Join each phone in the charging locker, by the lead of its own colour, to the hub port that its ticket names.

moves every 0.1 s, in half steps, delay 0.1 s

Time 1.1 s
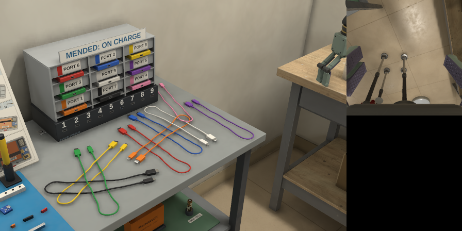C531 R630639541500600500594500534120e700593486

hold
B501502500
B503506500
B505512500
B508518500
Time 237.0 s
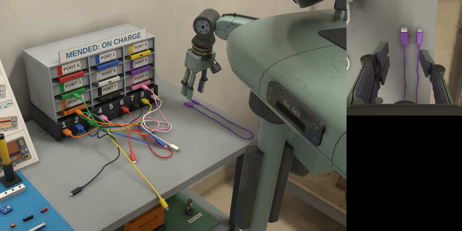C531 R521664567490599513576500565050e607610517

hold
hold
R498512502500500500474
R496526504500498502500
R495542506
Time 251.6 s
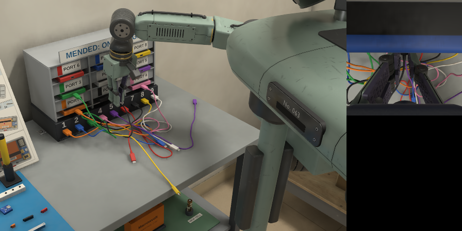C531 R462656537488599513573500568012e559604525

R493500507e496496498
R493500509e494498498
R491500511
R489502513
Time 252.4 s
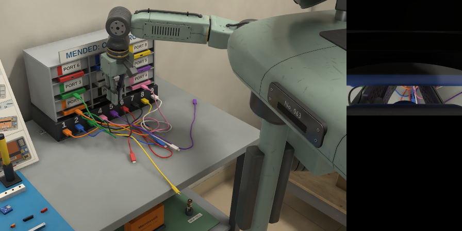C531 R460656539490599511573499568012e555604525

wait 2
R495502506
R498502502502500506510
R498502500502500504508
hold
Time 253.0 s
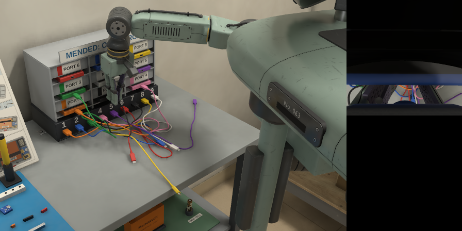C531 R460656539489599512573500568012e556604525

hold
R502498500
R506488496
R509474489500500500526
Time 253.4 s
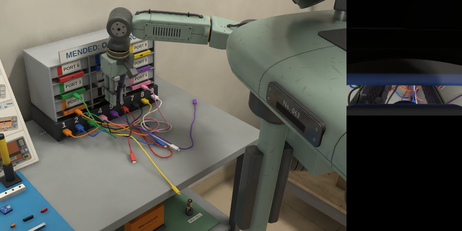C531 R460656539488599513573500568020e557604525

R526462472500492500500
R543458456500480500500e548476496
R549470456500452500500e558492499
R547484462500426500500e556514503
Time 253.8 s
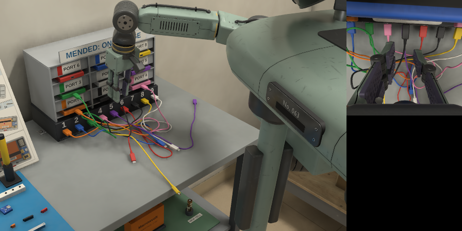C531 R465649534487598512568500573034e563600525

R544494468498410500500e551532508
R540496475498408500500e541532507
R536496479498410500500
R537498481500408498500
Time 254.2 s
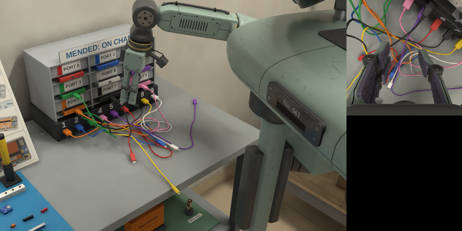C531 R474647527482598503514500599046e574605526

R535502481500408498500e514532505
R531506481500410500500e508534505
R529512484500410500500e502534506
R527518486500408500500e500526504
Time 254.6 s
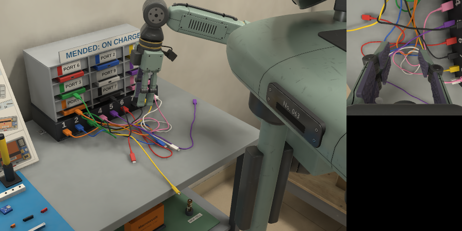C531 R482647522485598491449500586046e578613527

R525522486500408500500e502502500
R525522486500410500500e504480496
R527522484500408500500e502478496
R527522484500408500500e502478496
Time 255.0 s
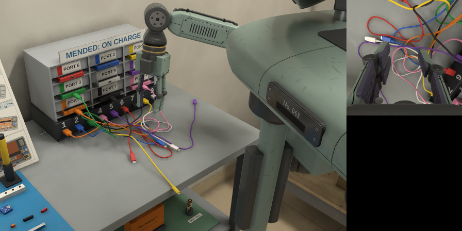C531 R488651519494598484406500534046e579614527

R529524482500406500500e502476496
R529524482500408500500e504480496
R532528479500410500500e506484496
R534532477500414500500e510486495
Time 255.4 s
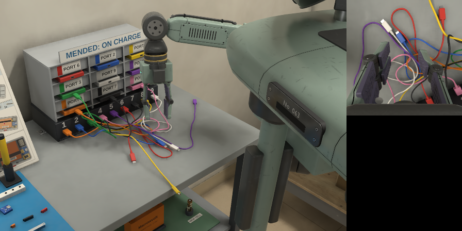C531 R494656515505598484406500467046e580610526

R532532477500428500500e512496497
R529530482500450500500e516514501
R521522488498474500500e514516501
R513514493
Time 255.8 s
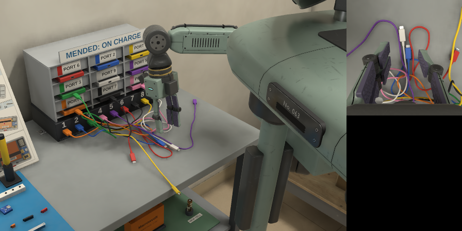C531 R500663511513599489435500424046e582610525

R508506495
hold
R500500500
hold
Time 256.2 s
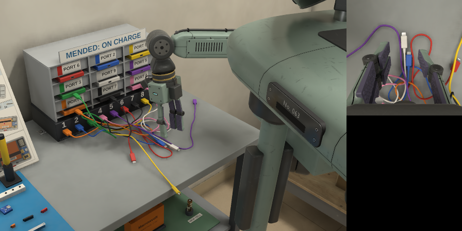C531 R502665510513598488437499422046e584611525

R500502500500500500472
R505504494
R513506487502498502500
R526510476504498504500
R535514467504498506500
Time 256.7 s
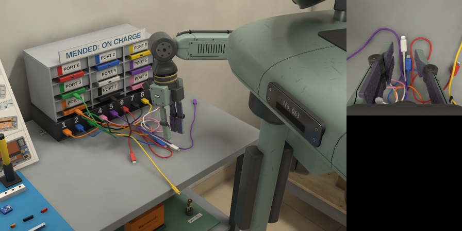C531 R504666508513599490438500421030e585612525

R539518463505496508500e551508488
R537522463505496508500e547506486
R530530471504496506500
R520536480502498504500
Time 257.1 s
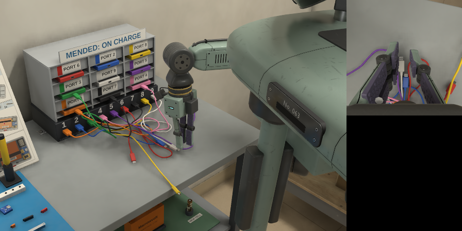C531 R512670500508600494440500420018e595613523

R509530491
R504522498
R496510506
R495502512
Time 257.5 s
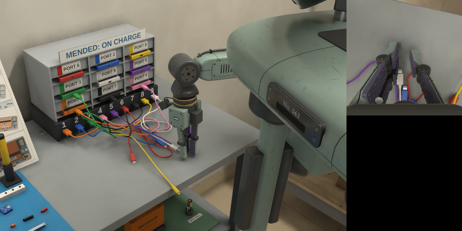C531 R514676498506600495441499420018e598617522

R497500514
R501500516
R497500514
R491500511
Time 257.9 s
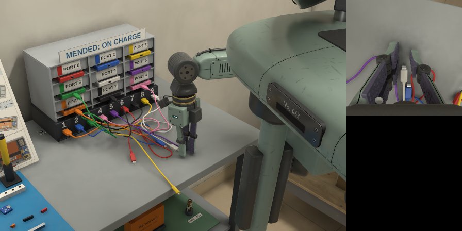C531 R514676502507600495441499420018e598618522

R483500511e484494505
R479500514e480490506
R477500516
R477500516
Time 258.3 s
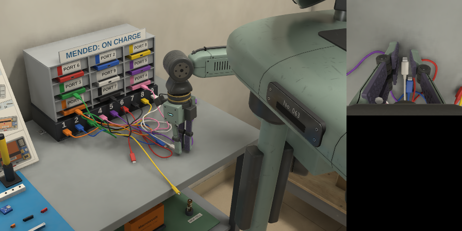C531 R510676504507600494441500420018e596617523

R477500516
R479500516
R481500514
R483500509
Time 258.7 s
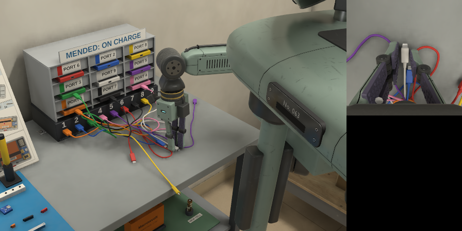C531 R505676508507600494441500420018e591617525

R487500507
R492500505
R496502502
R498502502
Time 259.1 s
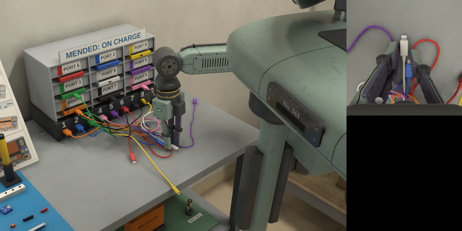C531 R503676509507600495441500420018e588617525

hold
hold
R500502500500500500482
hold
hold
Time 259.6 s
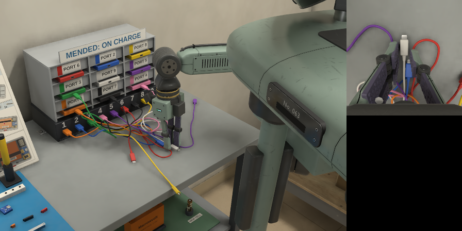C531 R503676509507600494441499420017e588618525

hold
hold
hold
hold
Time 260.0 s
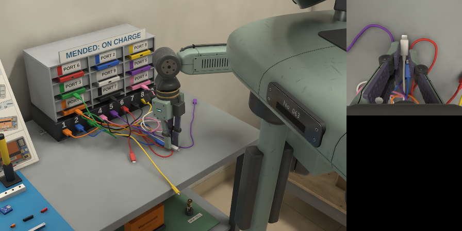C531 R503676509507600494441499420012e588618525

hold
R500486500
R498468502500504500500
R496444504500524500500e498462494
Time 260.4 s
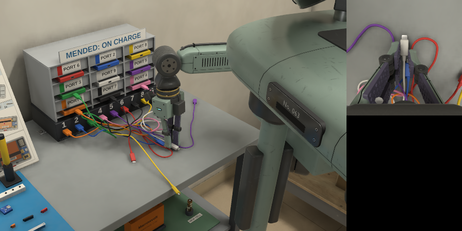C531 R503674509507600495440500420012e588617525

R492428505500548498500e497448492
R491424507498570498500e497444488
R487432509498582498500e499450488
R485438511498590498500e501450486
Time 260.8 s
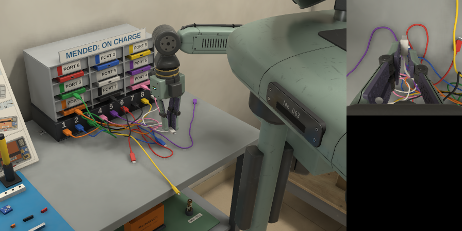C531 R501660511504600492413500450012e588608524

R483446511496592498500e501450484
R479450512496594498500e501452484
R475456510498592500500e495476492
R473460508500592500500e492496501
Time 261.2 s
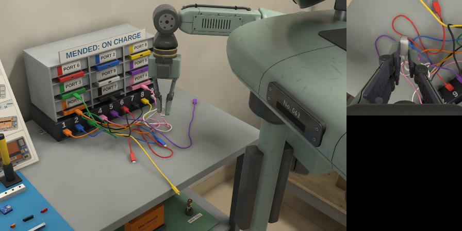C531 R497648513498599488401500516012e588597520

R471462510500592502500e490498501
R467466511502592502500e486498503
R465468511504594502500e480492502
R463474513504592504500e476492502
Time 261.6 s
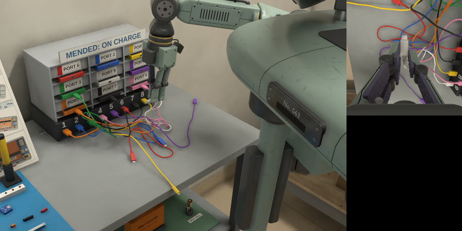C531 R490640515490599493435499576012e586596521

R459480517504592506500e472498504
R456488524504594506500e466500507
R454498528502596506500e459508509
R454506532501592508500e460502505
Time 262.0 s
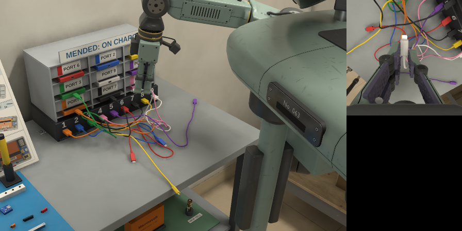C531 R481636519486599505498495600012e579595521

R453514538499592508500e456508508
R449520544499590508500e448512508
R448528546496582506500e444512507
R450528548496552504500e448512504
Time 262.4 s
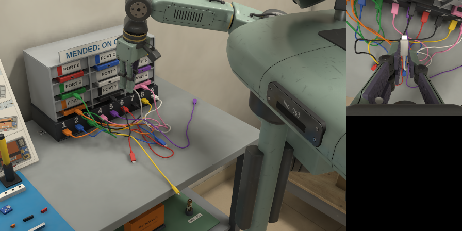C531 R471640528487598513561498579012e569597523

R456522548498522502500e456514504
R471514534e472512502
R484506519500500502500e486502499
Re496502500
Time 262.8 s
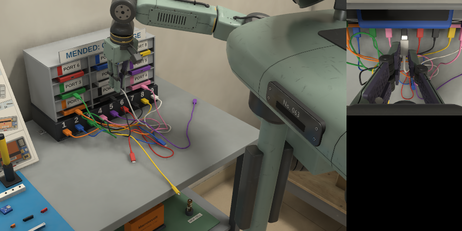C531 R462644536488598513573500568012e559599524

hold
R500500500
hold
hold
R500500502
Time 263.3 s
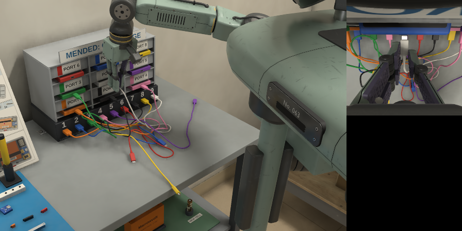C531 R462644537487598513573500568012e558600524

R498498502
R494498504
R493500507
R493502509
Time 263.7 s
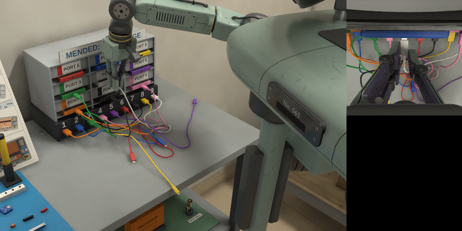C531 R461643538487598513573500568012e558600524

R493502509
R491502511
R489502513
R487504513
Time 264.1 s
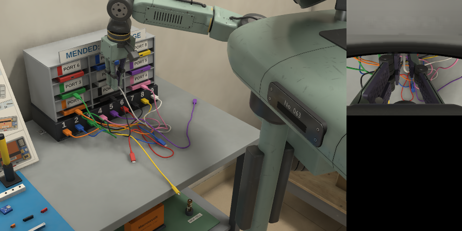C531 R460643539488599512573500568012e556600524

R487504515
hold
R489504511
hold
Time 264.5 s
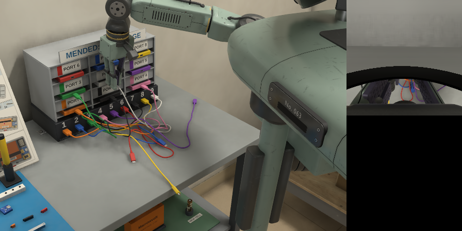C531 R460643539489599512573500568012e555600524

hold
R495504506
R498502502502502504510
R498502502502502504508
R498502500502500502500
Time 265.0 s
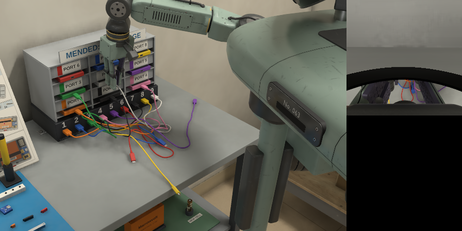C531 R459643540488598513573500568016e555600524

hold
R502498498
R504488496502500500500
R509476489504500498500e507480493
